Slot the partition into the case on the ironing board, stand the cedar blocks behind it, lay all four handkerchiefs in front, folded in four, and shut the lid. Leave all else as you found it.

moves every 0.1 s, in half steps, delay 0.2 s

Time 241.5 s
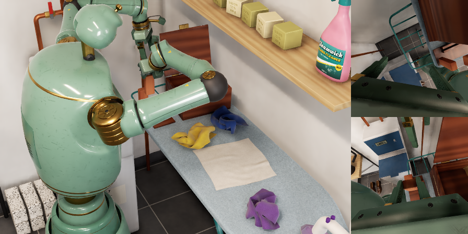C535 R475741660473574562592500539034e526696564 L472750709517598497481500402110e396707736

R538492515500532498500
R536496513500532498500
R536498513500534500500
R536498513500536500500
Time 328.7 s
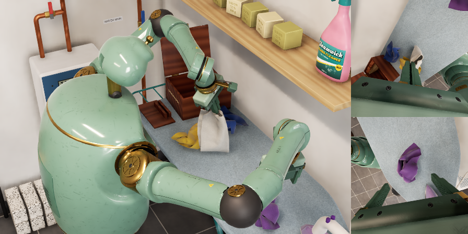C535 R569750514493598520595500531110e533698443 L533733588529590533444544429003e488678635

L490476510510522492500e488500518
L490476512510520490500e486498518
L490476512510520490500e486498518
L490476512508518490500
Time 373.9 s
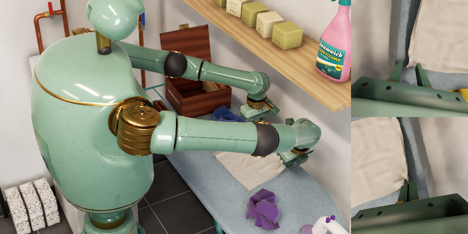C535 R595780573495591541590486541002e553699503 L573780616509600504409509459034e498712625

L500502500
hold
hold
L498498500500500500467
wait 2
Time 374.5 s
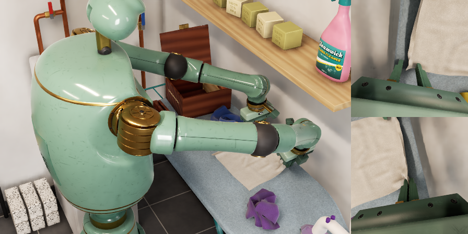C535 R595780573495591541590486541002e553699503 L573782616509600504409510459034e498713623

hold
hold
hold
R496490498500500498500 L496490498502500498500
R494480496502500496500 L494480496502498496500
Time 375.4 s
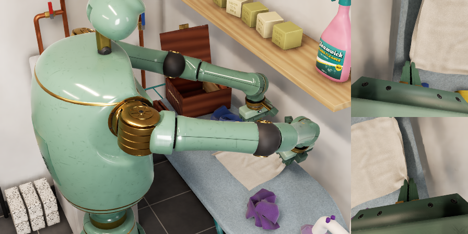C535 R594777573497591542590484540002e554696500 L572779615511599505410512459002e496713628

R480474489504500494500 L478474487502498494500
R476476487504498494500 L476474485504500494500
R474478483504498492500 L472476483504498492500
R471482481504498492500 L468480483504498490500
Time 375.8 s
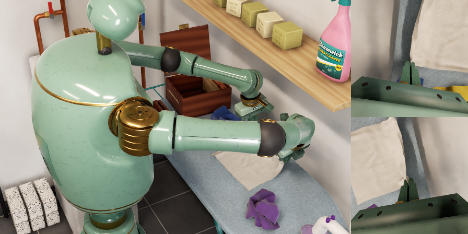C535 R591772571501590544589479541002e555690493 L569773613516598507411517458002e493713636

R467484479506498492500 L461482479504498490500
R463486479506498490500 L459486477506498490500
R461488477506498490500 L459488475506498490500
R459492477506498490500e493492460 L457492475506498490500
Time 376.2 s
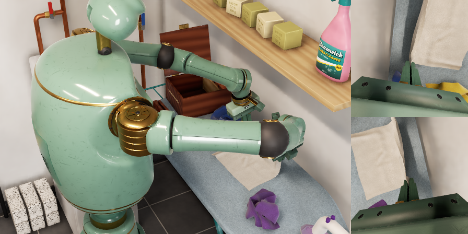C535 R585768567506588546587473541002e554685484 L562769609523597511413525458002e489713643

R459498477506496490500e489506450 L457498475506498490500
R459502477506496488500e489516454 L457504475508498488500
R461506477506498488500e487520454 L459506475506498488500
R463510479506498488500e487524458 L459512477506498488500
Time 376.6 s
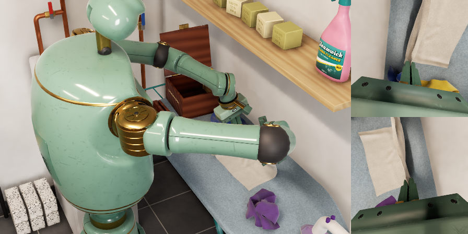C535 R577767562512586550584464541002e553682475 L554767604531594515416534458002e486715647

R467510481506498488500e487522464 L463512479506498488500
R468514483506498488500 L465516479508496488500
R472516485508498488500 L472518483508496488500
R478518487508498488500 L476522485506498488500
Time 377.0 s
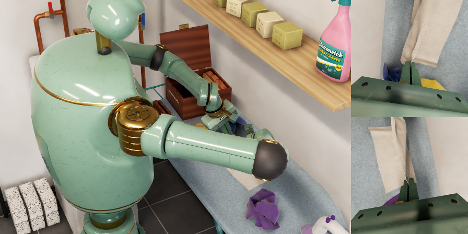C535 R569769557519582554579455541002e550687466 L545770599539590520420544459002e483718648

R482520488506498490500 L480524487506498488500
R482520490506498490500 L482524488506498490500
R486522492506498490500e477548475 L486522492506498490500
R488522496506498490500e473558475 L490524494506498490500
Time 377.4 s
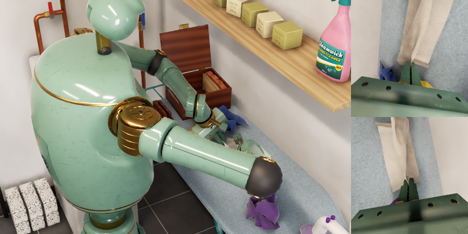C535 R564773554524578558575447540002e547694460 L540774596547585525425553460002e481723646

R490520500506498490500e461574471 L492522496506498490500
R492516496506498492500e449580467 L492520496504498492500
R498510492502500494500e461554475 L494512496
R500504494
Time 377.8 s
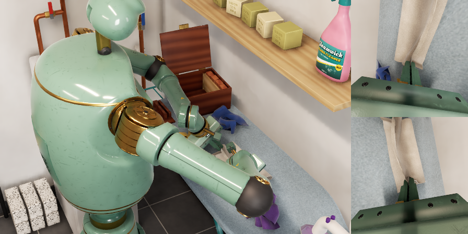C535 R561777554529574561570440539002e541706455 L538779594552580529430560461002e480727644

hold
hold
hold
hold
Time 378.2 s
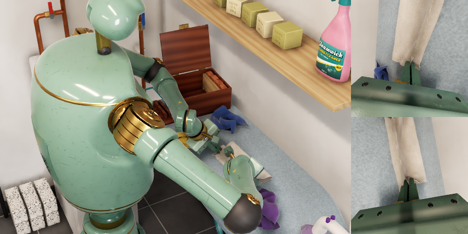C535 R561779553531573562569438539002e536713452 L537781594554579530431561461002e479728643

hold
R500498500500500500510 L500496502500500498510
R500498500500500500518 L500494500500500498518
L500494500
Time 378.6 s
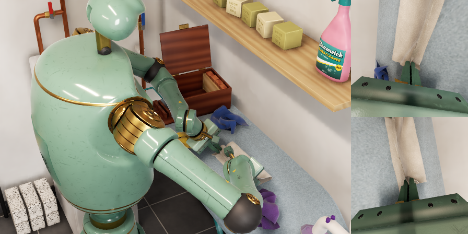C535 R561779553531573562569438539002e536713452 L537781594553579530431561461002e479728643

R498496500 L498494498
R490496496e486512490 L490494496
R482496490e473522481 L480492491
R476494485e467524475 L474490485
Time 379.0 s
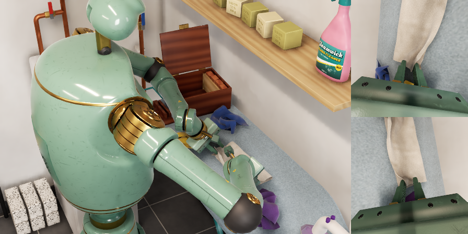C535 R561779553530573562569439539020e536713452 L537780594554578530432562461020e479728643

R474490483500500502503e469520475 L472488483500500500503
R472484483498500504500e479506479 L470482483
R472476485496500506500 L470478485
R474468483494500510500 L474472487500496504500
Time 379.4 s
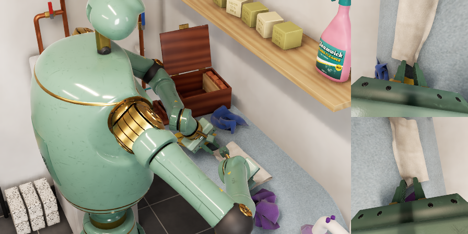C535 R556777550530573561569439539023e530717447 L532778591554578530432562461023e478730643

R477466481492502512500 L480470489498492506504
R489464476488504512500 L488470490494486510500e508502484
R499462476484504512500 L494472494490482512500e516494486
R503460476482504512500 L498472496490482514500e528476491
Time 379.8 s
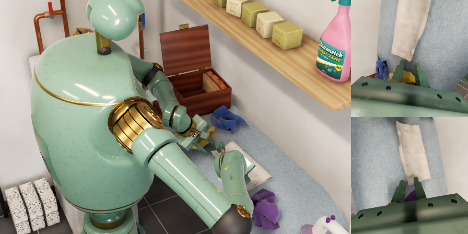C535 R551771546525577558573445540023e529713444 L527772588552580530431560459027e478732640

R503464478482504512500 L498474496492482514504e536460497
R503466480484502512500 L500476496492484510500e536452499
R504470482488502510500 L498480496494486510500e530456501
R504474484488504508500 L496482498494488510500e526460501
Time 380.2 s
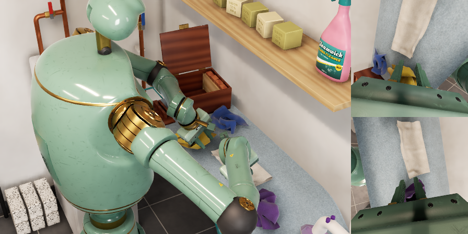C535 R551763541520585548579457544023e532706443 L526766587540586531432550446031e483728638

R502478488490504506500 L498482498494490508500e522464503
R500488494494500504500 L498490498
L498496498498498502503
hold
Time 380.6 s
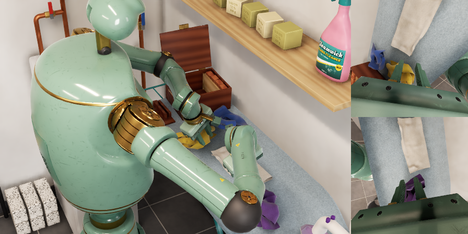C535 R551758537515590540582466545023e534703444 L525762586532590530435544438031e488719639

L500498500
R500498500
hold
hold
hold
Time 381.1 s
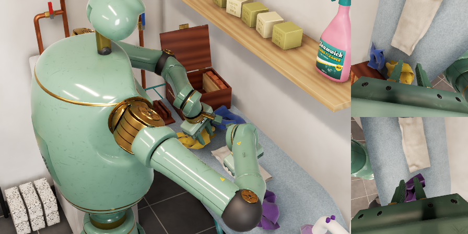C535 R552757537514591540582467546023e534702444 L525762586530591530435542437034e489718639

L506502500498494502500
L514502500494488502504
L516502498490484502500
L516502500490482504503
L518502498490482504500
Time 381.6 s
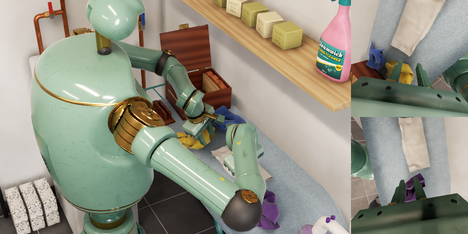C535 R552757537514591540582467546023e534702444 L527762586528591529438541433038e489718638

L520504497490482504504
L522504497488480504500
L522504497488478504504
L524502495488476504500
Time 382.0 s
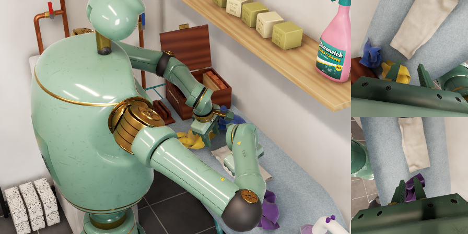C535 R552757537514591540582467546023e534702444 L531763585522594526446533423045e490719637

L526504495486474506505e502508486
L528504497484474506500
L530504497484472506505
R498500500 L532502495484470506500
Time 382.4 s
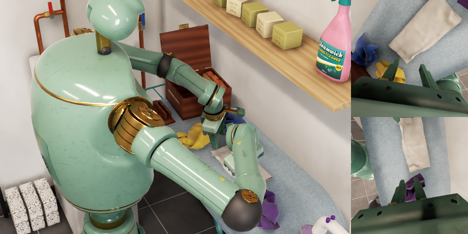C535 R552757537514591540582467546023e534702444 L536764585514597520460524411054e490719635

L532504495484470506505
L534504495484470506500
L534504495484468504504
L534506495486468504500
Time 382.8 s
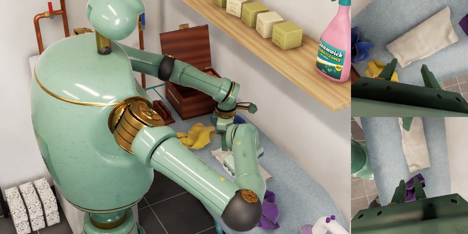C535 R552757537514591540582467546023e534702444 L543765584505599510479511403064e492719632

L534512497490468502503
L534516497494466500500
L534518499498466498503
L532518499500468498500
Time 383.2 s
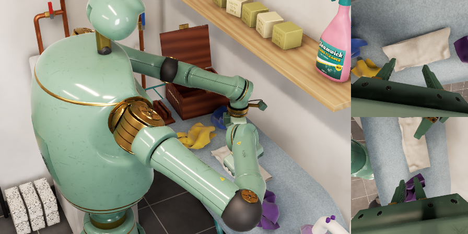C535 R552757537514591540582467546023e534702444 L550767583500600501503501400071e494719627

L532518501500470498500
L530518499500472498500
L528516499500474498505
L526514501500476500500
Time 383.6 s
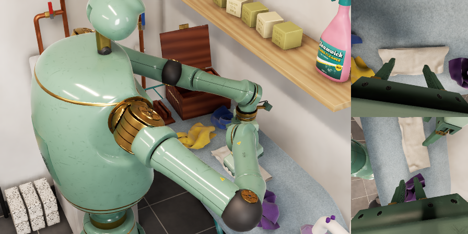C535 R552757537514591540582467546023e534702444 L557771583500600500527500404074e496718621

L524512501500478500500
L520514499502480498500
L516518500502482498500
L510528500
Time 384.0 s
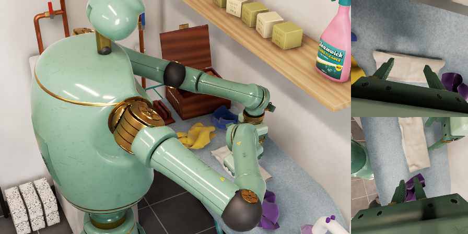C535 R552757537514591540582467546023e534702444 L563775583499600500544500410079e498717615

L504534500
L500524500
hold
hold
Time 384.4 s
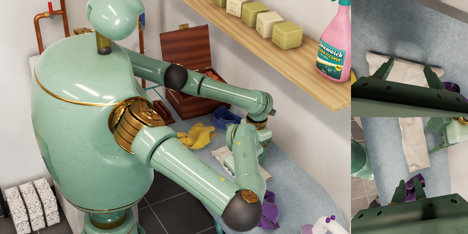C535 R552757537514591540582467546023e534702444 L565780583500600501551501414079e499716610

hold
L494504498
L490506498498500500500
L488508498
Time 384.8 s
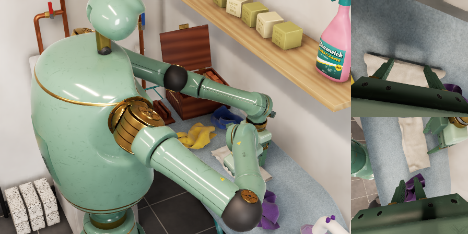C535 R552757537514591540582467546023e534702444 L565781583500600501551501414079e498717610

L490506498
L494504500
hold
L498500500
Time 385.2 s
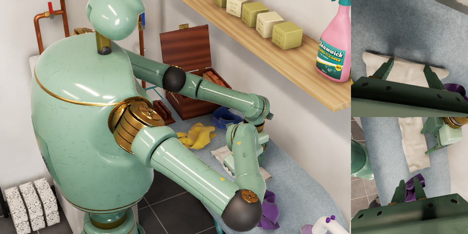C535 R552757537514591540582467546023e534702444 L563783583500600500551500414079e497719612

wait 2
L500500500
L500502500
hold
L498502500
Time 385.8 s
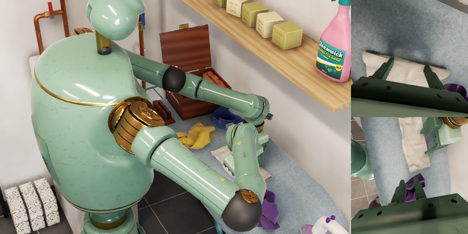C535 R552757537514591540582467546023e534702444 L563783583500600500551500414079e497719612

L498502500
L500504500500500500490
L500504500500500500490
L500502498500500500490
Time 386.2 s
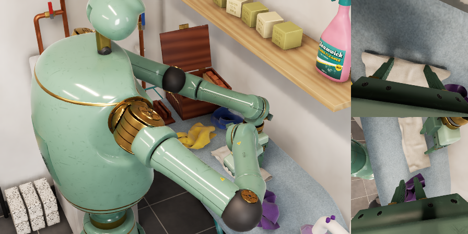C535 R552757537514591540582467546023e534702444 L563784583500600500551500414079e497719612

L498502498500500500490
hold
L500502500
L500502500498500498490
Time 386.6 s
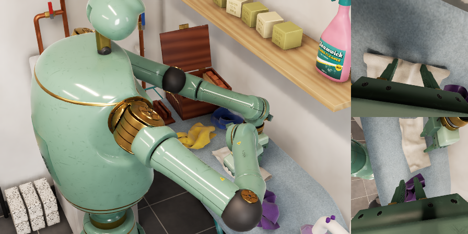C535 R552757537514591540582467546023e534702444 L563784583500600500551500414059e497719611

L500502500498500498490
L498502500498500500490
L500502498500500500494
hold
hold
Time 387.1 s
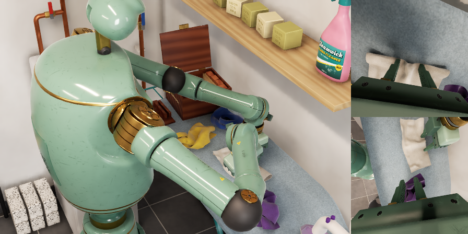C535 R551757537514591540582467546023e534702444 L563784583500600500551500414049e497720611

L500502500498500500490
L500502500498500500490
L498502500500500500493
hold
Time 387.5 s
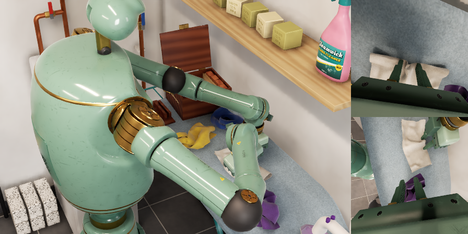C535 R551757537514591540582467546023e534702444 L563785583500600500550500414034e497719611

L500502500498500500490
L500502498498500500490
L500502498500500500493
hold
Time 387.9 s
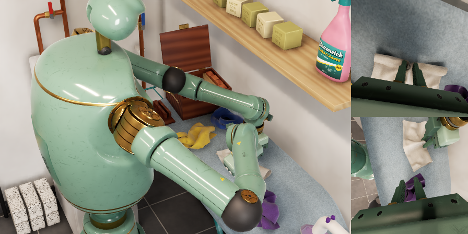C535 R552757537514591540582467546023e534702444 L563785583500600500550500414017e497719611

hold
hold
L498502500498500498495
L498502500498500498495
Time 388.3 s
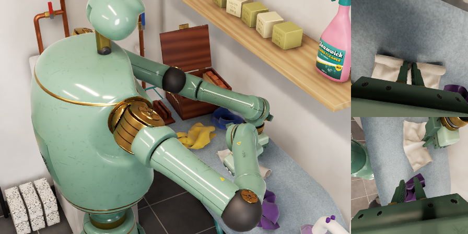C535 R552757537514591540582467546023e534702444 L563784582500600500550500414011e497719611

L498504502500500500500
hold
hold
L500502500
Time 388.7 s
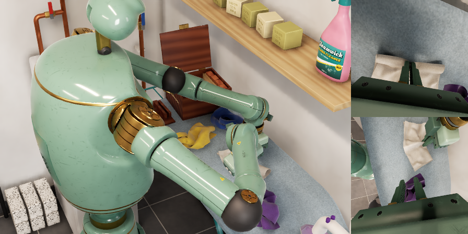C535 R552757537514591540582467546023e534702444 L563784582500600499550499414005e497720612

hold
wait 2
L498502502
hold
hold
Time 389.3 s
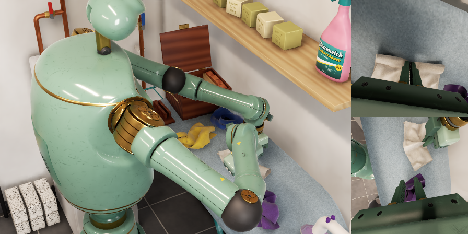C535 R551757537514591540582467546023e534702444 L563784582500600500550500414005e497720611

hold
L498504500
hold
hold
hold
L498502502
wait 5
L500504500
hold
hold
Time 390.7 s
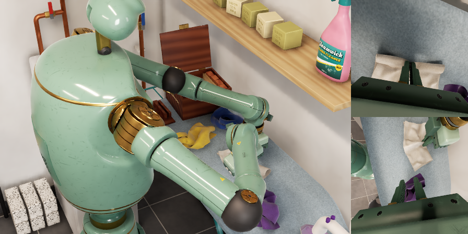C535 R552757537514591540582467546023e534702444 L563784582500600500550499414005e497720612

L498502502
hold
hold
hold
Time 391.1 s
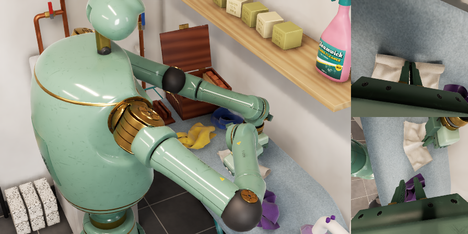C535 R552757537514591540582467546023e534702444 L563784582500600500550500414005e497720611

hold
L500504500
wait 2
L498502502
hold
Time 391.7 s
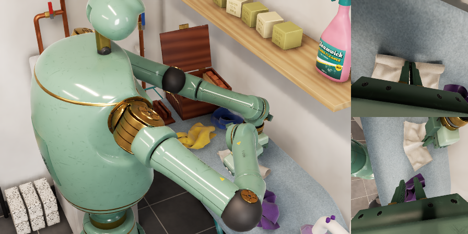C535 R551757537514591540582467546023e534702444 L563784582500600500550500414005e497720611

hold
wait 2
L500504500
hold
hold
